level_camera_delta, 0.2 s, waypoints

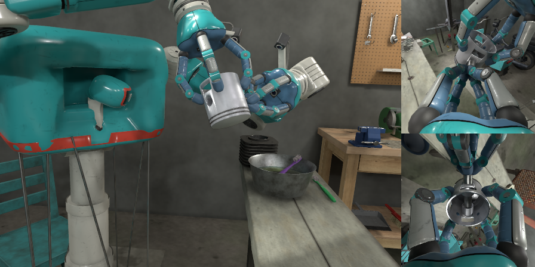R 30 35 472, 33 86 -39, -15 -36 -92, 54, tips 0 -37 122, 37 0 122, 0 30 122, -31 0 122. L 84 54 501, -66 18 -73, -62 -68 39, 0, tips 0 5 123, 6 0 124, 0 -5 124, -6 0 125. Camera 331, 1 21 98, 100 -4 0

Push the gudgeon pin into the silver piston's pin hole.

R501499502500500499485t500537482i451492467m510464479r536489480 L498500500500500500500t500478484i469500474m500532473r535500470
